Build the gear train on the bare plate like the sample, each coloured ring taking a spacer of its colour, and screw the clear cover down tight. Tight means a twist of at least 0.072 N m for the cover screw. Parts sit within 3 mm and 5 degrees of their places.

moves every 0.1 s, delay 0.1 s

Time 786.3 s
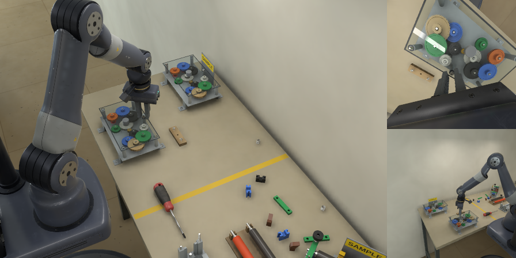C544 R457753525500600500402500522016e432630475

R500499499500446500500
R500499499500446501500
R499499499500446501500
R500500499500445501500
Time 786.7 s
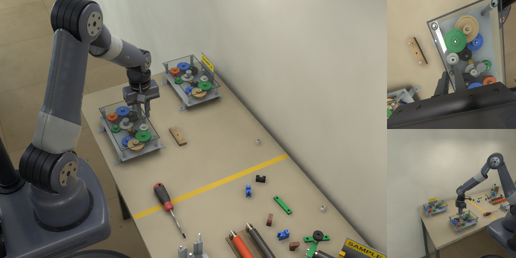C544 R457753525500600500414500449016e432630475

R500500499501446500500
R500499499501446500500
R500499498500445501500
R500499499500445501500
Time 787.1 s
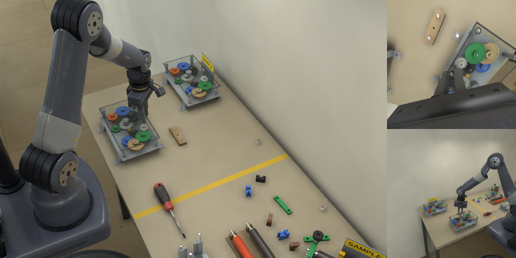C544 R457753525500600500479500402016e432630475

R500500499500446500500
R499499499500445500500
R500499499500445501500
R500499499500446501500
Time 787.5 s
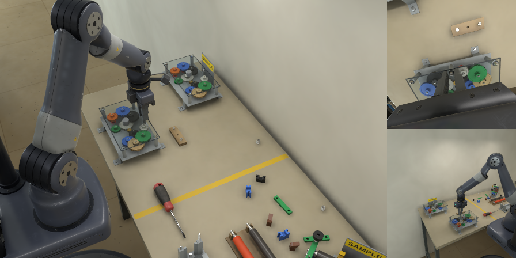C544 R457753525500600500558500419016e432630475

R500500499500446500500
R500500499501445500500
R500500498501446501500
R500499498500445501500
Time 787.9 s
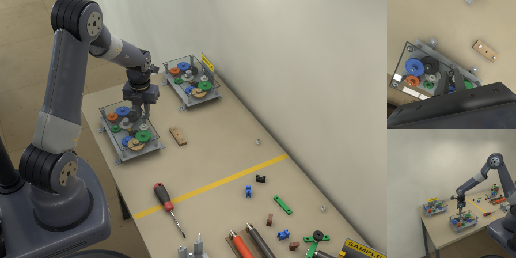C544 R457753525500600500599500488016e432630475

R500499499500446500500
R500499500500445500500
R500499499500445500500
R500499499500445500500
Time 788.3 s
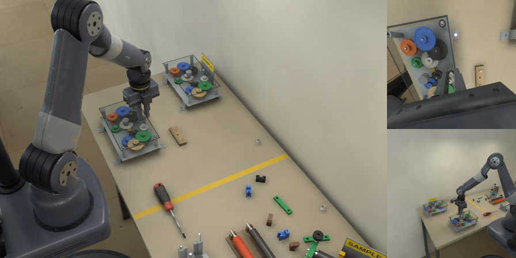C544 R457753525500600500576500565016e432630475

R500500499500446501500
R500500499500446501500
R500499498501446501500
R499499498501446500500
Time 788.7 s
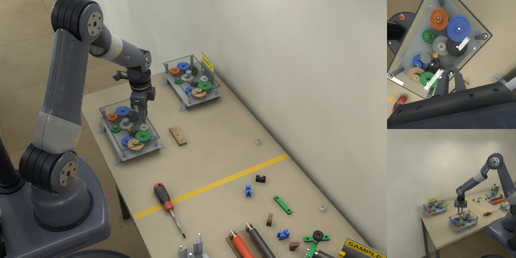C544 R457753525500600499503501600016e432630475

R500499499501445500500
R500499500500449500500
R500499499500468500500
hold
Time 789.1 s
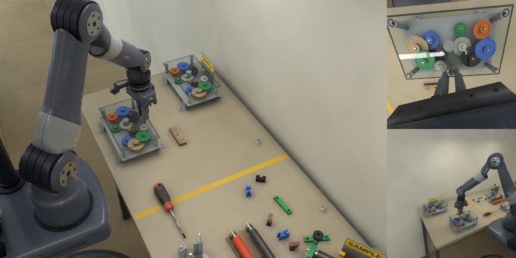C544 R457753525500600500430500572016e432630475

hold
R500500499500500500484
hold
hold
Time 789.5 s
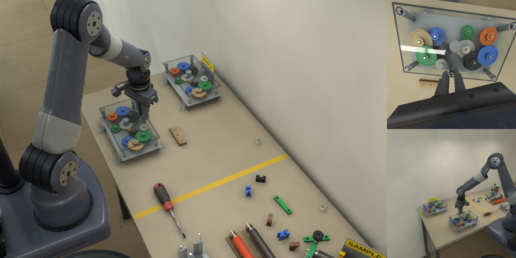C544 R457753525500600500424500565010e432630475

hold
hold
hold
R500499499500523500500
R500499499500546500500
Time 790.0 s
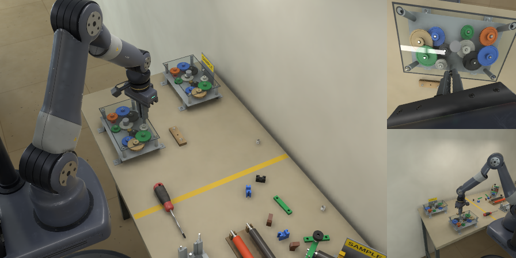C544 R457753525500600500427500568008e432630475

R500499499500554500500
R500499499500554500500
R500499499500553499500
R500499499500554499500
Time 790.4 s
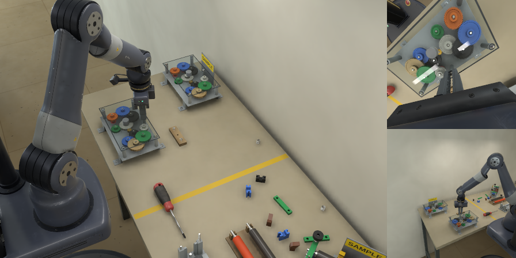C544 R457753525500600500499500600008e432630475

R500499499500554499500
R500499499500554500500
R500499499500554500500
R500499499500554500500
